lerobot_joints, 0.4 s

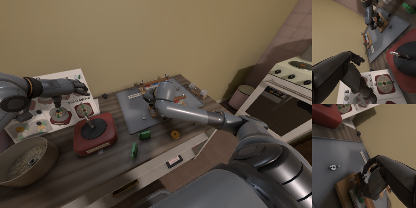R joints 21 58 -32 133 23 -78 31, 540 -202 75, 22 -27 -94, 91 40 10, 13, tips 17 25 108, 25 64 109, 6 44 66, -13 42 59. L joints 39 60 -21 123 67 -67 -25, 600 158 196, 51 10 -86, -31 95 -8, 96, tips 17 13 122, 29 -106 123, 6 -107 125, -18 -107 121. Torso joints 591. Base. Camera 125 -34 509, 65 -29 -70, -41 -91 0
{"right_j1.pos": 20.7, "right_j2.pos": 58.1, "right_j3.pos": -32.2, "right_j4.pos": 133.3, "right_j5.pos": 23.4, "right_j6.pos": -77.6, "right_j7.pos": 30.6, "right_grip.pos": 13, "right_thumb_x.pos": 17.4, "right_thumb_y.pos": 25.2, "right_thumb_z.pos": 108.0, "right_index_x.pos": 25.5, "right_index_y.pos": 63.9, "right_index_z.pos": 109.1, "right_middle_x.pos": 5.6, "right_middle_y.pos": 44.5, "right_middle_z.pos": 66.0, "right_ring_x.pos": -13.4, "right_ring_y.pos": 41.8, "right_ring_z.pos": 58.7, "left_j1.pos": 38.6, "left_j2.pos": 59.7, "left_j3.pos": -21.3, "left_j4.pos": 122.6, "left_j5.pos": 67.2, "left_j6.pos": -67.3, "left_j7.pos": -25.1, "left_grip.pos": 100, "left_thumb_x.pos": 16.9, "left_thumb_y.pos": 12.7, "left_thumb_z.pos": 122.0, "left_index_x.pos": 29.1, "left_index_y.pos": -106.0, "left_index_z.pos": 123.5, "left_middle_x.pos": 5.6, "left_middle_y.pos": -106.9, "left_middle_z.pos": 124.6, "left_ring_x.pos": -18.0, "left_ring_y.pos": -107.0, "left_ring_z.pos": 121.0, "t1.pos": 590.6, "forward.pos": 0.0, "left.pos": 0.0, "turn_left.pos": 0.0}

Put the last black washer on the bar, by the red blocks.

{"right_j1.pos": 21.2, "right_j2.pos": 58.2, "right_j3.pos": -31.8, "right_j4.pos": 133.6, "right_j5.pos": 24.1, "right_j6.pos": -78.2, "right_j7.pos": 30.5, "right_grip.pos": 16, "right_thumb_x.pos": 17.4, "right_thumb_y.pos": 24.2, "right_thumb_z.pos": 108.0, "right_index_x.pos": 26.0, "right_index_y.pos": 67.8, "right_index_z.pos": 109.2, "right_middle_x.pos": 5.6, "right_middle_y.pos": 43.4, "right_middle_z.pos": 74.6, "right_ring_x.pos": -13.3, "right_ring_y.pos": 40.1, "right_ring_z.pos": 65.8, "left_j1.pos": 38.6, "left_j2.pos": 59.7, "left_j3.pos": -21.3, "left_j4.pos": 122.6, "left_j5.pos": 67.2, "left_j6.pos": -67.3, "left_j7.pos": -25.1, "left_grip.pos": 100, "left_thumb_x.pos": 16.8, "left_thumb_y.pos": 12.6, "left_thumb_z.pos": 122.0, "left_index_x.pos": 29.1, "left_index_y.pos": -105.9, "left_index_z.pos": 123.5, "left_middle_x.pos": 5.6, "left_middle_y.pos": -106.9, "left_middle_z.pos": 124.6, "left_ring_x.pos": -18.0, "left_ring_y.pos": -107.0, "left_ring_z.pos": 121.0, "t1.pos": 590.7, "forward.pos": 0.0, "left.pos": 0.0, "turn_left.pos": 0.0}
